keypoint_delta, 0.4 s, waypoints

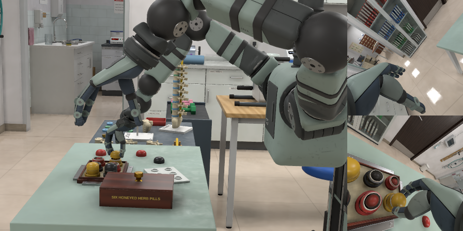R -174 426 1546, 2 100 1, -77 1 64, 33, tips 13 13 105, 20 60 106, 5 59 106, -9 36 47. L -105 173 843, 0 100 0, 100 0 -4, 81, tips 13 10 103, 18 -89 104, 3 -89 105, -11 -90 102. Base. Camera 482, 1 19 98, 100 -3 0

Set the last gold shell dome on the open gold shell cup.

R500509500503500497495500503t500497500i500504500m500504500r500500500 L500500500500500500500500500 B500500500
